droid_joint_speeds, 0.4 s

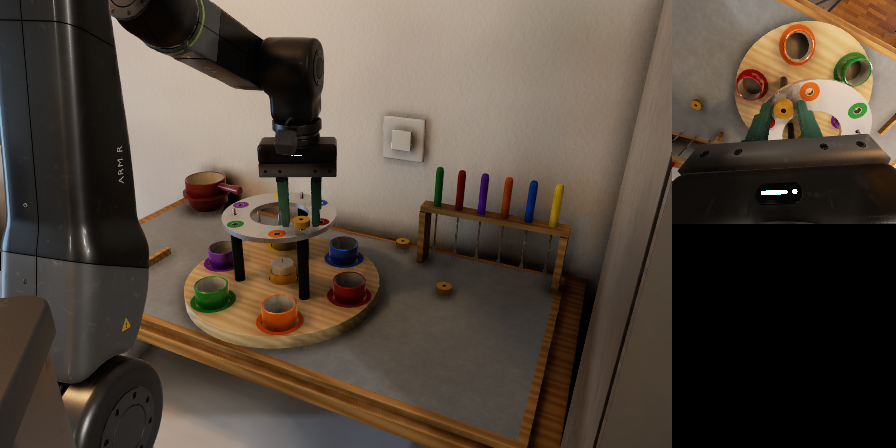R joints 29 21 91 0 68 165, 399 -266 177, 0 0 -100, 24 97 0, 34. Torso joints 462. Base. Camera -337 -146 511, 88 -21 -42, -23 -97 -1

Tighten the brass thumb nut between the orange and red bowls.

[-0.01, 0.00, 0.00, -0.02, 0.00, -0.75, 0.70, 0.000, 0.000, 0.000, 0.000]
